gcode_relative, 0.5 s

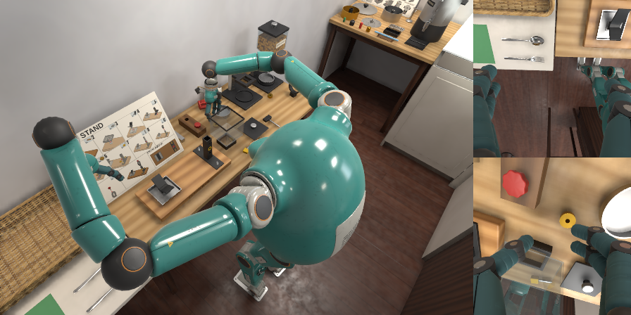R 546 -142 95, -12 8 -99, 36 -93 -12, 46, tips 0 -32 145, 12 31 147, -12 31 146. L 333 494 379, 0 -1 -100, 0 -100 1, 126, tips 0 75 145, 12 -74 147, -12 -74 147. Base. Camera -196 552 1059, 40 -48 -79, -73 -68 4

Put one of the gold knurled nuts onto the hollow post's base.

T1 G91 G1 X4.2 Y-18.1 Z-46.4 A-6.4 B2.7 C-45.3 S45.7
